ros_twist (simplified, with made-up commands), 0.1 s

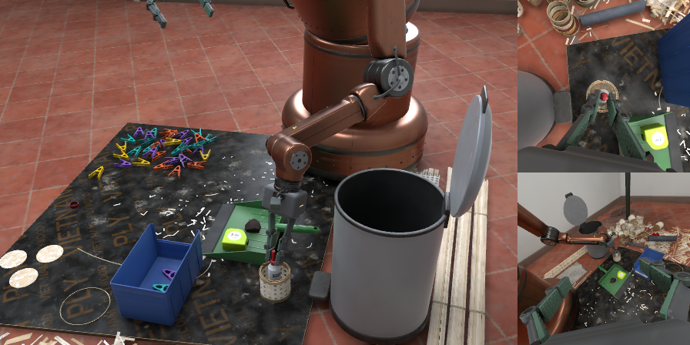R 569 -51 601, -7 84 -54, 100 9 1, 138. L 614 468 139, 29 14 -94, 42 -91 -1, 17. Camera 1107 1324 1055, -39 -73 -56, -87 50 -4

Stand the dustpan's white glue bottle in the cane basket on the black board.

right_twist: {linear: {x: 0.000, y: 0.000, z: 0.000}, angular: {x: 0.00, y: 0.00, z: 0.00}}
right_gripper: {position: 0.138}
left_twist: {linear: {x: 0.000, y: 0.001, z: -0.048}, angular: {x: 0.00, y: 0.00, z: 0.00}}
left_gripper: {position: 0.013}
